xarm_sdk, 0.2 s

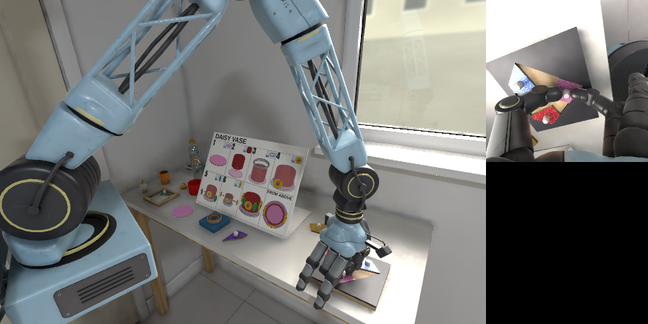R 584 -241 781, 0 -1 -100, -100 10 0, 12, tips 0 -20 157, 30 114 166, 0 16 159, -30 113 166. Camera 102 -534 1326, 52 76 -38, 81 -58 -6
arm.set_servo_cartesian([584.1, -240.6, 780.9, 179.8, -0.6, -95.5])
arm.set_gripper_position(69)
arm.move_thumb(0.0, -19.6, 157.1)
arm.move_index(30.3, 113.5, 166.0)
arm.move_middle(0.0, 16.0, 159.4)
arm.move_ring(-30.3, 113.4, 165.8)

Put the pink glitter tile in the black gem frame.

arm.set_servo_cartesian([583.9, -240.6, 780.9, 179.8, -0.6, -95.5])
arm.set_gripper_position(100)
arm.move_thumb(0.0, -22.4, 157.2)
arm.move_middle(0.0, 18.6, 159.4)
arm.move_ring(-30.3, 113.4, 165.9)
